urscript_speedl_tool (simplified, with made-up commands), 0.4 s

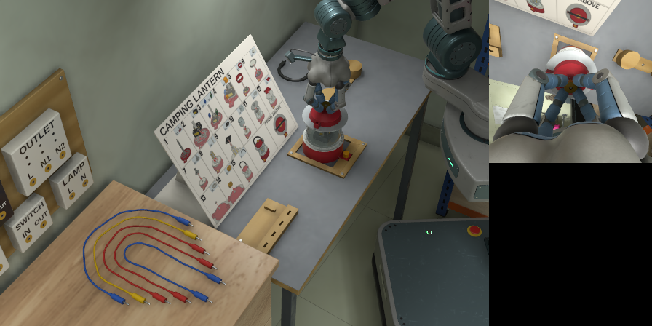R 173 1206 1334, 0 100 0, 86 0 51, 19, tips 0 -19 156, 19 0 156, 0 19 156, -18 0 156. Base. Camera 1370, -2 73 68, 100 3 0

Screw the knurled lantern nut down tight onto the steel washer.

speedl(in_tool([0.000, 0.000, -0.002, 0.00, 0.00, -1.33]), a=5)
rq_move(214)
set_thumb([0.000, -0.035, 0.012])
set_index([0.052, 0.003, 0.021])
set_middle([0.000, 0.055, 0.024])
set_ring([-0.050, 0.003, 0.021])
set_base([0.000, 0.000, 0.000])
